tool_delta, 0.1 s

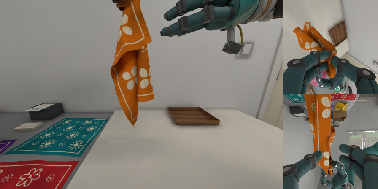R 60 -84 233, -97 24 -1, 1 0 -100, 31, tips 0 -24 145, 12 23 147, -12 23 147. L -48 -158 251, 46 79 41, 36 -59 73, 0, tips 0 8 143, 12 -8 145, -12 -8 145. Base. Head 0 14. Camera 1075, 0 24 97, 100 0 0

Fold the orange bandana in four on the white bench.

R500500508500500500499t500500501i500499500m500500500 Lt500492496i500508497m500507497 B500500500
